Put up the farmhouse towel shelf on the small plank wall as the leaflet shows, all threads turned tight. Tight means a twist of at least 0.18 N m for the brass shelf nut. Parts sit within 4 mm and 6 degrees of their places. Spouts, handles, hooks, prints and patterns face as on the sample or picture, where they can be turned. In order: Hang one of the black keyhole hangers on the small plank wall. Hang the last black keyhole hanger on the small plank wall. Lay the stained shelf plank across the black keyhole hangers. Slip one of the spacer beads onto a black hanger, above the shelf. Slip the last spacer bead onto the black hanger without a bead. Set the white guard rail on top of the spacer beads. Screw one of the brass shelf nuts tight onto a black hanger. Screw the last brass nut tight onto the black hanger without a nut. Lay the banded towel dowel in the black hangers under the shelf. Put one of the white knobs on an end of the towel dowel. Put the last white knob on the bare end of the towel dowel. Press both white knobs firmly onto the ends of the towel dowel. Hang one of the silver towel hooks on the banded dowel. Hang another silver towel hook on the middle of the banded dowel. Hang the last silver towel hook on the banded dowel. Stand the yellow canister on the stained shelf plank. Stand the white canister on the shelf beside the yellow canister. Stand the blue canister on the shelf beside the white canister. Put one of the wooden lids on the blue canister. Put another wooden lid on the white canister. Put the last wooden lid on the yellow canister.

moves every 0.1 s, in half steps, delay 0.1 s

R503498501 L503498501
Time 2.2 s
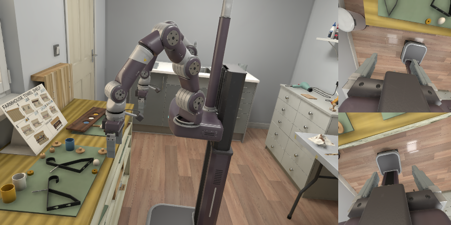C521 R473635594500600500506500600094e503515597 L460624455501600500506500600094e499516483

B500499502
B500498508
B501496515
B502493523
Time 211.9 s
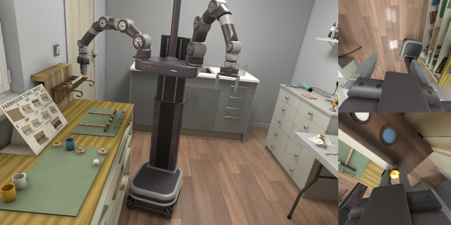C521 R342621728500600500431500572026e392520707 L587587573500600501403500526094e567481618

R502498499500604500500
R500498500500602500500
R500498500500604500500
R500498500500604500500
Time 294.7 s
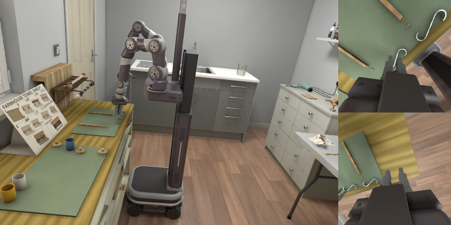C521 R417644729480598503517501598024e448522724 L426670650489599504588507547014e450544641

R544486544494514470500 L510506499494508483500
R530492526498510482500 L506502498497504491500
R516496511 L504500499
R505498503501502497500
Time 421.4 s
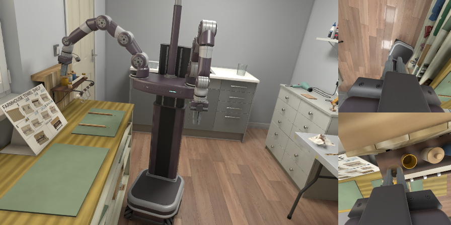C521 R329608662480598501509501600015e401517654 L551633556501600501400501500014e551509579

R470508563503512501500
R488520527503506501500
R498514507
hold
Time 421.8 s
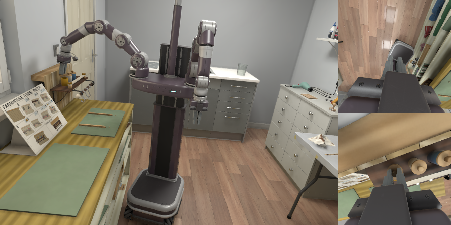C521 R323611673480598503517500599015e396524660 L551633556501600501400501500014e552509579

hold
R503498501
hold
hold
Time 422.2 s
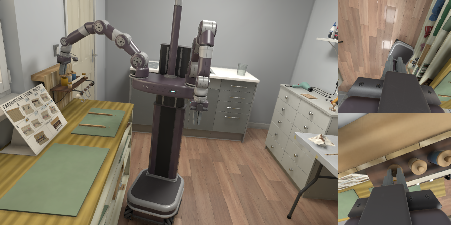C521 R323611673479598503517500599015e396525661 L551633556501600501400501500014e552509579

hold
R504498499
hold
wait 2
R506498500
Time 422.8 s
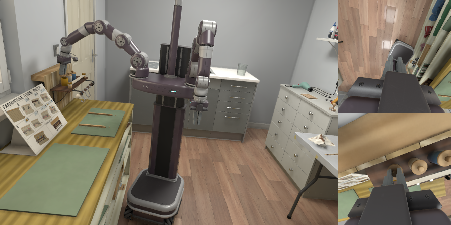C521 R323611673479598503517500599015e396525660 L551633556501600501400501500014e551509579

R512500498
R518502496
R522502495
R518504496500498500500
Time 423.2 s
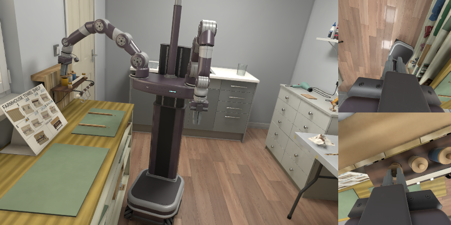C521 R325612672479598503517500599015e397523660 L551633556501600501400501500014e551509579

R510506499
R504508501
R503508501
R503508501
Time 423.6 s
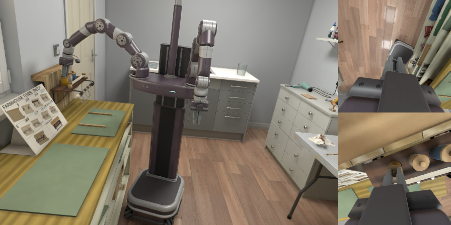C521 R327614672479598503516500599015e398523660 L551633556501600501400501500014e551509579

R503512501
R504516501
R504518501
R504512501
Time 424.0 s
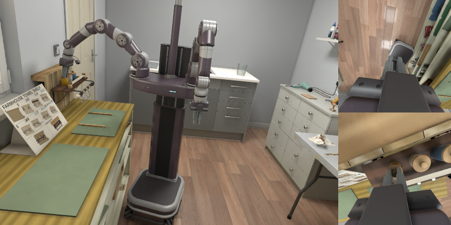C521 R327615672478598503516500599015e397523660 L551633556501600501400501500014e551509579

R503508501
R503504501
R503500501
R504498501
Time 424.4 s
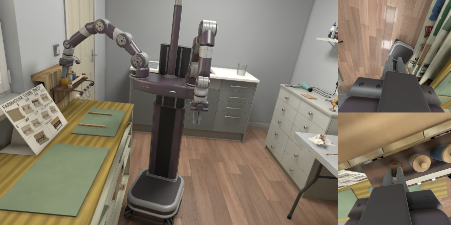C521 R327615672479598503516500599015e397523660 L551633556501600501400501500014e551509579

hold
hold
R502498499
R502498499500500500510
hold
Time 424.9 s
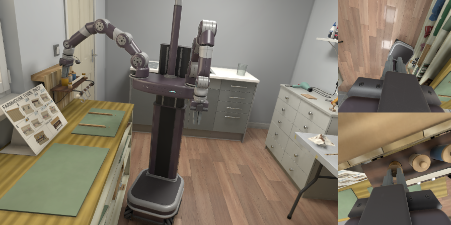C521 R327615672479598503516500599015e397523660 L551633556501600501400501500014e551509579

hold
hold
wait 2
R503496501
R504484501
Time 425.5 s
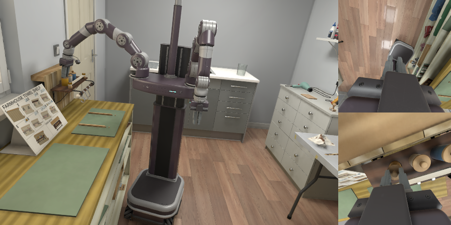C521 R327615672479598503516500599025e397523660 L551633556501600501400501500014e551509579

R509466501
R519452500
R534444499
R559448499
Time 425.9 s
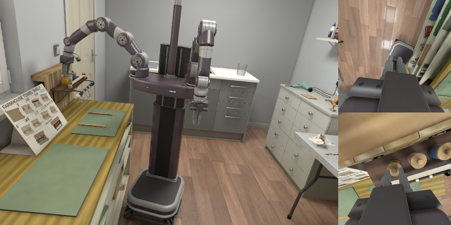C521 R329609672479598503516500599025e401519660 L551633556501600501400501500014e552509579

R580458501
R593464501
R595466500
R584472499
